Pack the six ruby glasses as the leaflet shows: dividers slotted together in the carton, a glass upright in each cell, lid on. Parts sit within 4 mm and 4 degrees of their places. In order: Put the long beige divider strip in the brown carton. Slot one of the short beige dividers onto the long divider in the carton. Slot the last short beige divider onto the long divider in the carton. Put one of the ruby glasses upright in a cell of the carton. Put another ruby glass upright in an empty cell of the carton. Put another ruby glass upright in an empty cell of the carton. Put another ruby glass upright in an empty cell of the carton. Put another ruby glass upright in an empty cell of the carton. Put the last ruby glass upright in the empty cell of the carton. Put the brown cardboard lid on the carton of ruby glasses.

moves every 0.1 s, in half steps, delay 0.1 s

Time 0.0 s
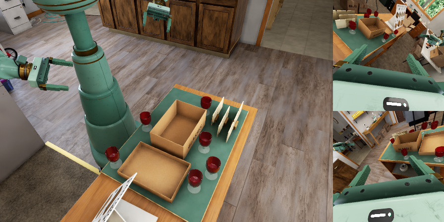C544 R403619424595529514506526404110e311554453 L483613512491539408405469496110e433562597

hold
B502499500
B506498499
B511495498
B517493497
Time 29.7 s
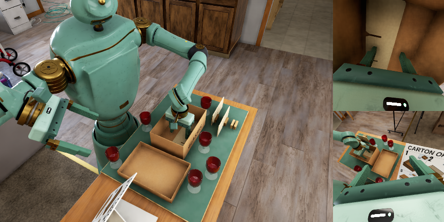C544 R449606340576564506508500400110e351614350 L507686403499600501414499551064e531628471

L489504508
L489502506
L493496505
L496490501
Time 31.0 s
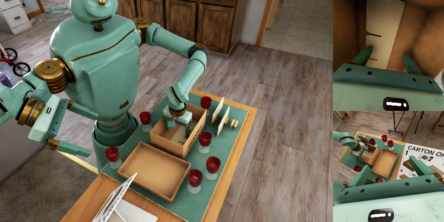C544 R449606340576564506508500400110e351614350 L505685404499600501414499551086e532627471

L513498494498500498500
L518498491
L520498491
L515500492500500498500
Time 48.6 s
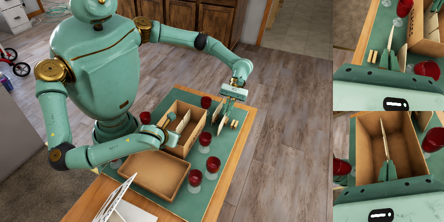C544 R501671392536568563586500450002e410647351 L559674417463568437413499550003e541633514

L500494500
L500476500
L498454500
L498440502
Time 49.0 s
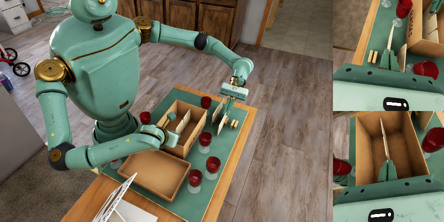C544 R501671392536568563586500450002e410647351 L559672417463568437413499550002e542632514

L496434499500498500500
L486422498500490500500
L472416496500480500500
L462430494498470500500
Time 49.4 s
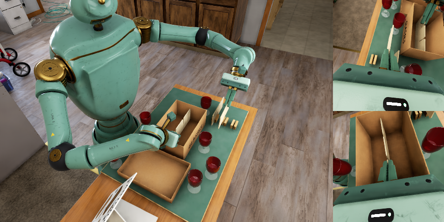C544 R501671392536568563586500450002e410647351 L557657417466569436412499547002e543626516

L459450492498466502500
L459470492500464502500
L461480492500464500500
L460488494500464500500
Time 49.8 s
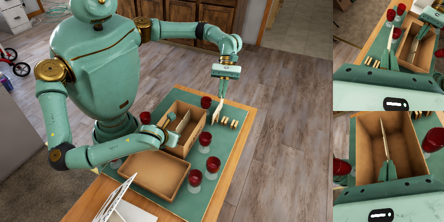C544 R501671392536568563586500450002e410647351 L549646415482568429403499524002e542623523

L460492494500464502500
L460498494500464502500
L460500494500464502500e503488490
L460500496500462500500
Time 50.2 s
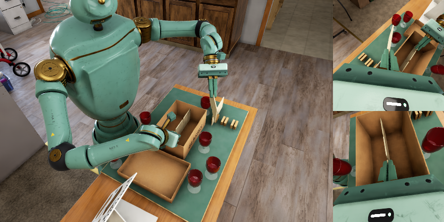C544 R501671392537568563586500450002e410647351 L541644414502568427400500497002e542621525

L462500496500462500500
L462502496500462500500
L462504496500464500500
L462502496500464500500
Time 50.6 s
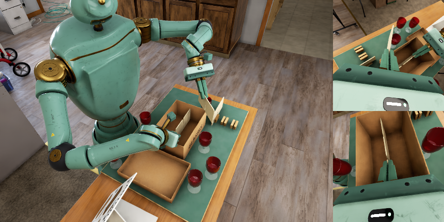C544 R501671392537568563586500450002e410647351 L532645413522568430405500469002e543619519

L462502496500462502500
L460502496500462502500e497460425
L458502498502464500500e492420422
L458502500502464500500e480402416
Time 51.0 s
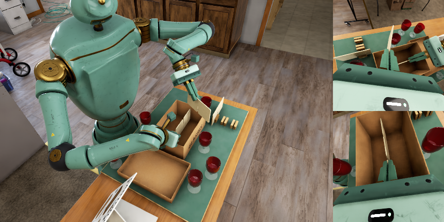C544 R501671392536568563586500450002e410647351 L524645412540568439417498444002e543615505

L460504500502462500500e473416413
L460502500502462500500e465432412
L458502500502464500500e457444412
L462502500500472500500e454448428
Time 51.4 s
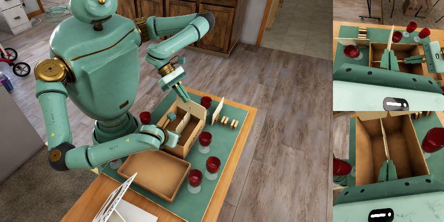C544 R501671392537568563586500450002e410647351 L515646412555568452436499424002e537597486

L471502502500478500500e463460450
L486500502e480480475
hold
hold
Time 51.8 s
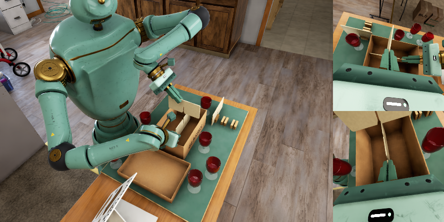C544 R501671392537568563586500450002e410647351 L509646412563568462449499414002e530588475

L500498500500500500500
L500500500
L500510500
R500500500500502500500 L502522500502498500500e495500491
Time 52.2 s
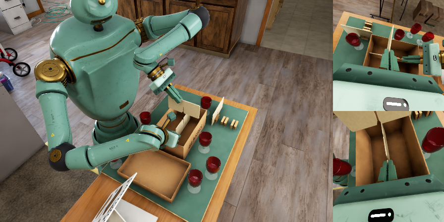C544 R501671392537568563586500450002e410647351 L509646412563568463449499414002e530588475

L500528500e494500489
L498528500e496504489
L498532500e496502489
L500540500e494502487
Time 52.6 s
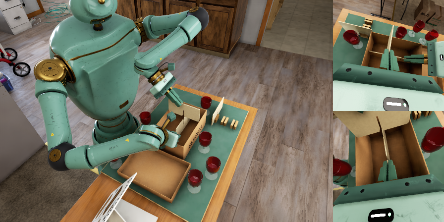C544 R501671392537568563586500449002e410647351 L509652412563569464450500413002e529589473

L500542500e489502482
L500540502e490500484
L500538502e490502484
L500534502e488498484
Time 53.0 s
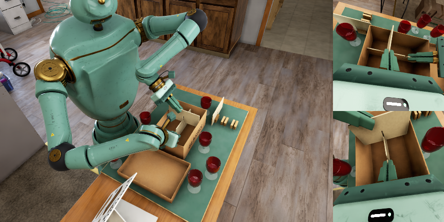C544 R501671392537568563586500449002e410647351 L509661412563568464450500413002e527589469

L498532500e485494481
L498530500e485496481
L500532502
L500530502
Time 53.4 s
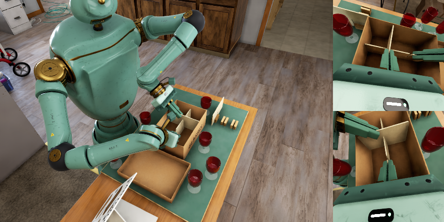C544 R501671392537568563586500449002e410647351 L509668412563568464450500413002e524589465

L500518500
L498506500
hold
hold
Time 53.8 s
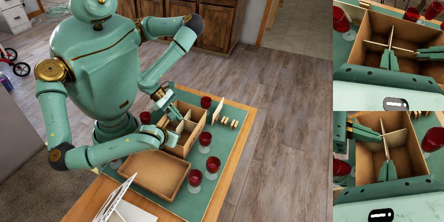C544 R501671392537568563586500449002e410647351 L509672412563568464450500413002e523591464

R500500500500500500518 L500500502500500500518
hold
L500500500
hold
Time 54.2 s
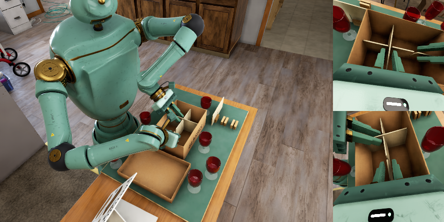C544 R501672392537568563586500449020e410647351 L509673412564568464450500413020e523591463

L500478500
L500444502
R500480502 L501416506500504500500
R500444502 L508402513500508500500
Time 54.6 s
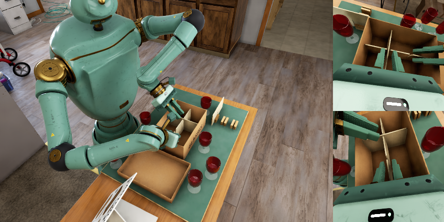C544 R502671392537568563586500449020e410647351 L509665412563568463450500414020e523588466

R507420507 L520404525498516500500
R522416515 L532414541498526500500
R546436531498500502506 L544422543498534500500
R569470549 L556426531498536498500
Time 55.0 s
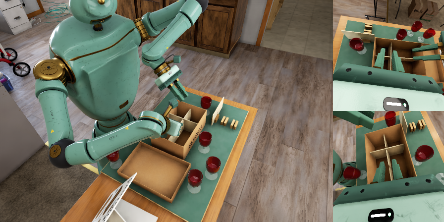C544 R505655394537568563586500449020e414640349 L515645419557568454437500422020e529576486

R582494557498498502500 L560428529498536498500e519512655
R586506558 L559430539498536498500e506524659
R586510560496500499500 L548434556498536500500
R586512562 L536438570498536500500
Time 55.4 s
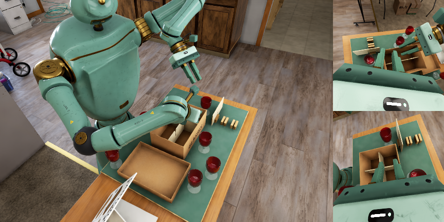C544 R523654406535570562587501450026e432635358 L527630426543567439418500443020e534578520

R588510560 L529444577498536498500
R588510558496502499500 L523448576498536498500
R579510553 L524446570498538498500
R564508542 L532440566498538498500
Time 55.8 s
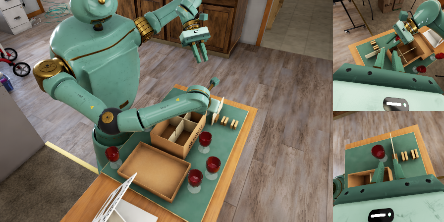C544 R542656418534572561587501450026e450630374 L534617442525565429406500467020e529592550

R542506527498500498500 L536444554500532500500
R521502511 L530454543502526500500
L518470527502518500500
hold
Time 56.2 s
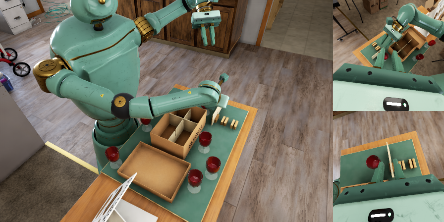C544 R549658423535572560587500450026e458626386 L541606453508564424401500489020e525600560

L500498502
L498500500500500500500
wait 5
L498500500
hold
hold
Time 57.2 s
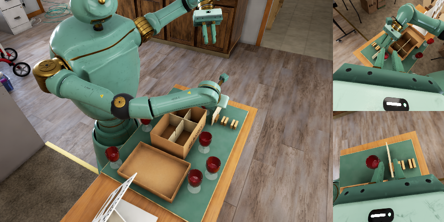C544 R550658423535572560587499450026e458626386 L541606454507565424400500491020e525601560

R503520509
R507542517
R507550519
R506546515500502500500
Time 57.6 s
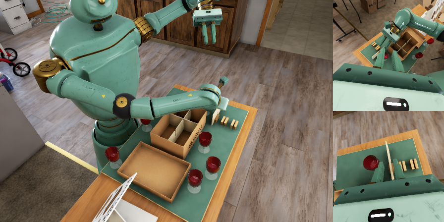C544 R551664425535572560587500450026e459628389 L541606454507565424400500491020e525601560

R503540509
R501532504
R500518502
hold
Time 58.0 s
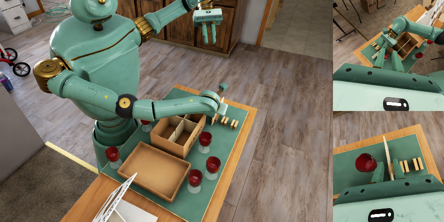C544 R551672427535572560586500449026e460631392 L541606454507565424400500491020e525601560

hold
R500500500500500500474
R500500500
hold
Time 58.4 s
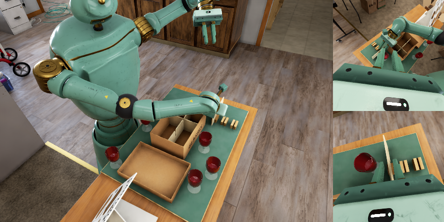C544 R552672427535572560586500449009e460632393 L541606454507565424400500491020e525601560

hold
R498494500
R498474500
R500452500
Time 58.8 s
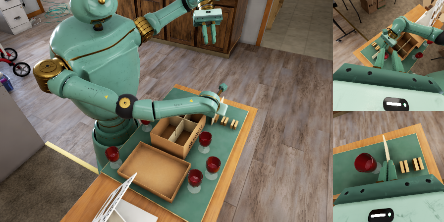C544 R551671427535572560586500449002e460632392 L541606454507565424400500491020e525601560

R498436500
R496428499500502500500
R491414495500508500500e494474471
R483404491500514500500e484476457
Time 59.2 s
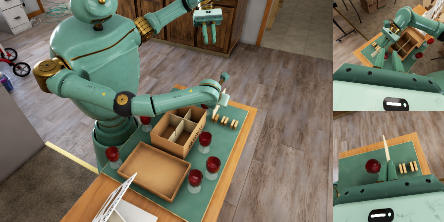C544 R551657427536572559585500448002e460626389 L541606454507565424400500491020e525601560

R472416484500524500500e473488439
R461440478500532500500e462504429
R457464475502536500500
R457482475502538500500
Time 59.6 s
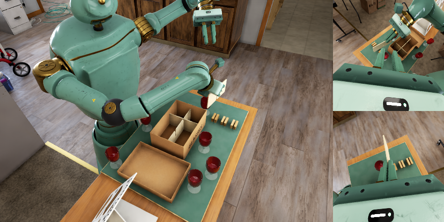C544 R545641423548572550573499432002e454624377 L541606454507565424400500491020e525601560

R457498475500538500500
R459504476500538502500
R461504476500538502500
R459506476500538500500
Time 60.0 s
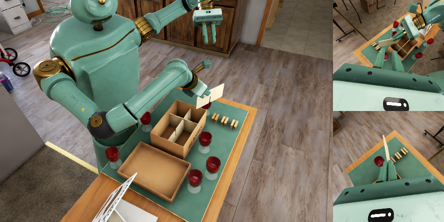C544 R536640417560572535551500414002e445627366 L541606454507565424400500491020e525601560

R459506476500536500500
R459504476500538502500
R459504476500538502500
R459504476500538500500
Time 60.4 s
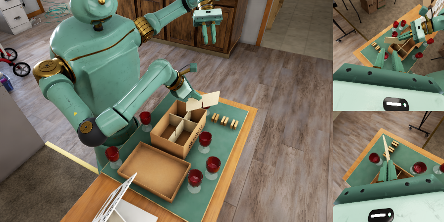C544 R527641412568572517524500403002e438627360 L541606454507565424400500491020e525601560

R458504473500538500500e481468479
R457506475500538502500e483446479
R456506473500538502500e484436483
R456504473500538502500e486434488
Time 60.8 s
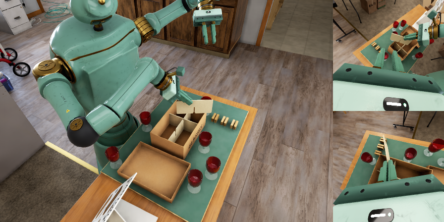C544 R518643407570572497496500400002e434621355 L541606454507565424400500491020e525601560

R454504473500538502500e489434492
R452504472500538502500e492434499
R451504474500538502500e493432503
R453502475500538500500e493430507
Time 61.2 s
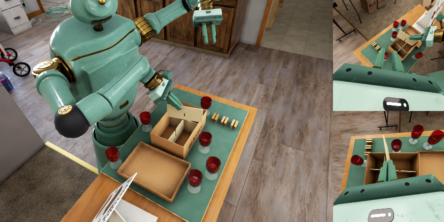C544 R507644401566572478468500405002e431608353 L541606454507565424400500491020e525601560

R461502478500530500500e495444509
R470502485500522502500e498460510
R483502491e499474508
Re499490504
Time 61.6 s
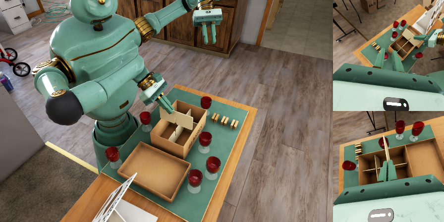C544 R500644397560572465450500414002e429596355 L541606454507565424400500491020e525601560

hold
R500500500500500500500
R500502502
R499510504
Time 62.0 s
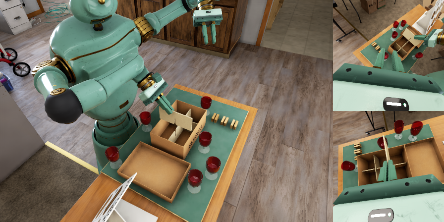C544 R500645396560572465449500414002e429595355 L541606454507565424400500491020e525601560

R499518504500500498500e505498505
R500524502e504498503
R498526502e504498503
R498534500e507502505
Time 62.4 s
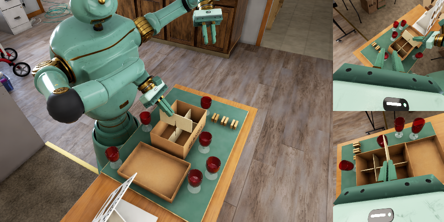C544 R500649397560572465449500414002e430595356 L541606454507565424400500491020e525601560

R500540500e509502505
R500546500e513498510
R498548502e515502510
R498542502e512512504
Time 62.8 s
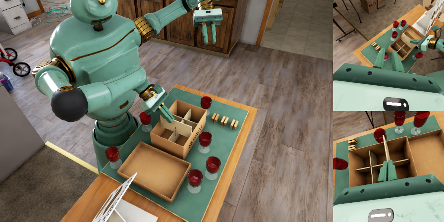C544 R500658397560571465449500414002e432595357 L541606454507565424400500491020e525601560

R498534500e510514503
R498530500e509506505
R498530502e513502510
R498532500e513502510
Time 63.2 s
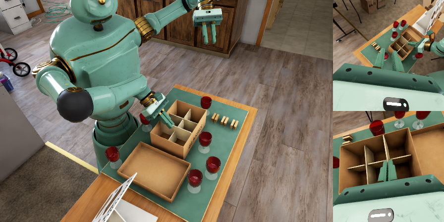C544 R500666397560572465449500414002e435597358 L541606454507565424400500491020e525601560

R500530500e511500508
R498518500e507498507
hold
R498502500
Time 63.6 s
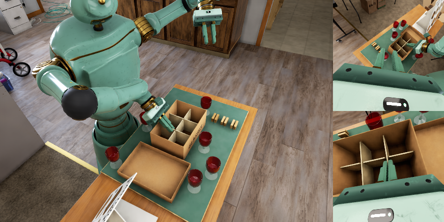C544 R500671397560572465449501414002e437597360 L541606454507565424400500491020e525601560

hold
hold
R500502500500500500518
hold
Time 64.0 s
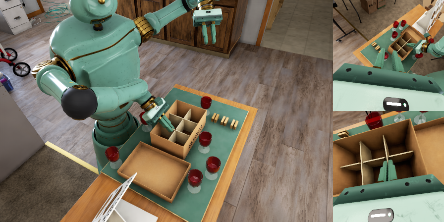C544 R500671397560572465449501414003e437597360 L541606454507565424400500491020e525601560

hold
hold
R498478502
R498446502
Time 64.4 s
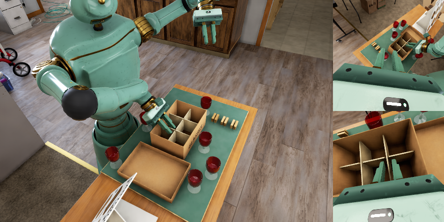C544 R500671397560572465449501414020e437597360 L541606454507565424400500491020e525601560

R501422492
R506416477500500498500
R513434453498498498540
R522466424497496495540e444492467
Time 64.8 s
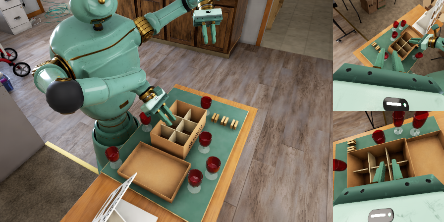C544 R501655393561571465450501414020e431589358 L541606454507565424400500491020e525601560

R526492407497496493540
R527504401497494493514
R527508403497494493500
R525508403497494493500
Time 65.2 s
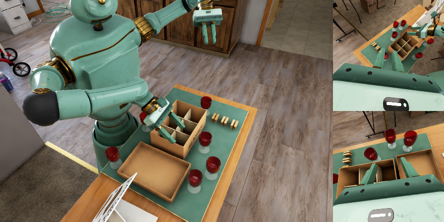C544 R506654373565568466453501412066e419591351 L541606454507565424400500491020e525601560

R525510403497494493500e461526478
R527510401497494493500
R524508411497496495500
R519506428497496495500
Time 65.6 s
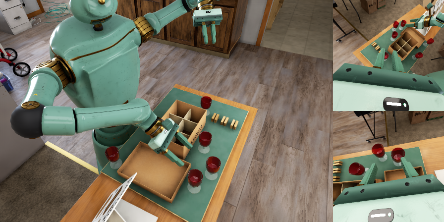C544 R512656352569565467457501410066e410597345 L541606454507565424400500491020e525601560

R513502453
R505500481
hold
hold
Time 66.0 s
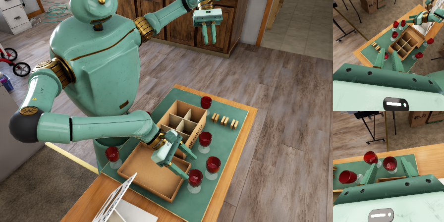C544 R514657344571563468458500409066e408600344 L541606454507565424400500491020e525601560

hold
hold
R515522494500500498500
R528544488
R524550489e526530504
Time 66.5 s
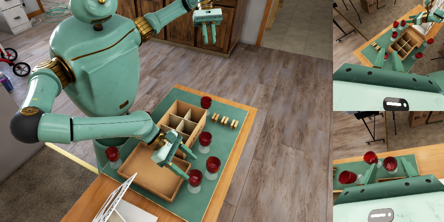C544 R515658343571563468458501409066e410602344 L541606454507565424400500491020e525601560

R511542494e516522502
R502524498
hold
hold
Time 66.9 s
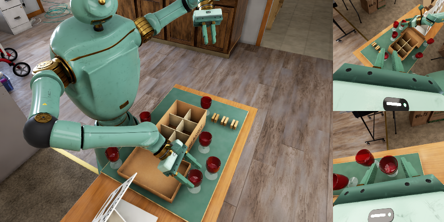C544 R519667341571563468458501409066e414607345 L541606454507565424400500491020e525601560

R500498500500498500475
hold
hold
hold
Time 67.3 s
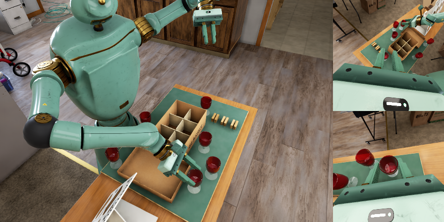C544 R519667341571563468459501409049e413607345 L541606454507565424400500491020e525601560

R500494500
R500476500
R499452504500500500490
R498430514500498500500
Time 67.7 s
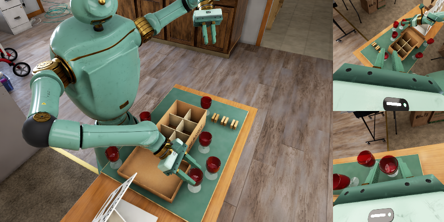C544 R519664341571563468459501409049e413606345 L541606454507565424400500491020e525601560

R500416526500492500500e489446506
R499420546500486500500e491446509
R499430571500480500500
R499446587500474500500
